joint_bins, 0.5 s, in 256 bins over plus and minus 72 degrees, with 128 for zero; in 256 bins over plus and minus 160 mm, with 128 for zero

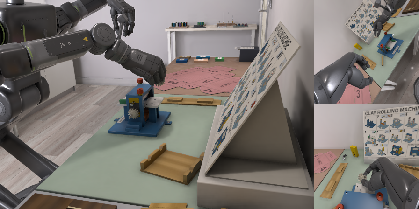R joints 87 46 -79 105 55 -49 92, 588 -84 159, 11 64 -76, 98 -18 -1, 3, tips 15 33 124, 17 58 125, 6 44 67, -9 40 60, -20 38 55. L joints 134 60 -95 133 93 -73 52, 382 155 274, 0 0 -100, -91 42 0, 29, tips 15 -25 124, 23 -69 126, 6 -69 125, -10 -40 66, -21 -39 59. Torso joints 205. Base. Camera 845 -948 402, -27 90 -34, 96 27 -5

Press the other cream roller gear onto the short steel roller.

113 154 133 134 158 173 110 0 128 128 128 128 128 128 128 128 128 128 128 128 128 128 128 128 128 128 128 128 128 128 77 128 128 128 128 128 128 128 128 128 128 128 128 128 128 128 128 128 128 128
